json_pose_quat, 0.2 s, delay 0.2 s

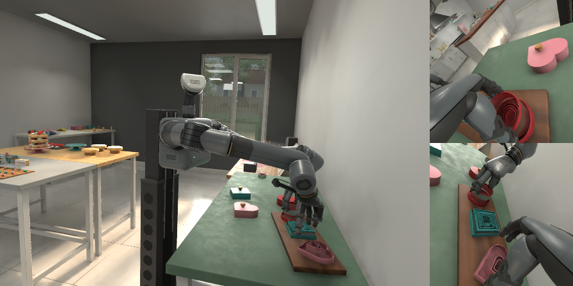R 666 -258 105, -1 -1 -100, 36 93 -1, 85, tips 17 -4 123, 28 97 125, 6 97 124, -13 40 67. L 596 -9 84, 1 0 -100, 50 87 0, 77, tips 17 -2 125, 28 -96 126, 6 -96 125, -14 -43 56. Base. Camera 691 -1133 481, -39 91 -13, 92 40 5
{"right": {"position": [0.666, -0.258, 0.105], "rotation": [0.003, -0.181, -0.984, 0.006], "gripper": 0.085, "thumb": [0.017, -0.004, 0.123], "index": [0.028, 0.097, 0.125], "middle": [0.006, 0.097, 0.124], "ring": [-0.013, 0.040, 0.067]}, "left": {"position": [0.596, -0.009, 0.084], "rotation": [0.003, 0.257, 0.966, 0.002], "gripper": 0.077, "thumb": [0.017, -0.002, 0.125], "index": [0.028, -0.096, 0.126], "middle": [0.006, -0.096, 0.125], "ring": [-0.014, -0.043, 0.056]}, "base": [0.000, 0.000, 0.000]}

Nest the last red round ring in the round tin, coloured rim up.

{"right": {"index": [0.029, 0.097, 0.125], "ring": [-0.013, 0.040, 0.066]}, "left": {"position": [0.597, -0.010, 0.058], "rotation": [0.003, 0.257, 0.966, 0.001], "gripper": 0.062, "thumb": [0.018, -0.019, 0.125], "index": [0.028, -0.090, 0.127], "middle": [0.006, -0.084, 0.124], "ring": [-0.013, -0.042, 0.056]}}
